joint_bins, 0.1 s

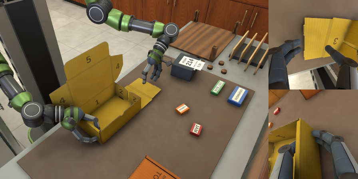R joints -4 -4 74 89 -55 29, 548 -53 48, 71 36 -61, 11 -91 -40, 6, tips 0 -15 144, 12 4 143, -12 12 146. L joints 34 10 74 54 -110 70, 459 324 61, 3 -33 -95, 11 -94 33, 60, tips 0 39 146, 12 -38 146, -12 -38 146. Torso joints 725. Base. Camera 995 -258 733, -54 49 -68, 67 74 0

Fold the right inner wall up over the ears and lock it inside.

130 130 123 133 123 126 1 128 130 127 128 127 127 128 127 127 128 127 129 127 127 127 123 128 128 128 128 128 128 128 128 128 128 128 128 128
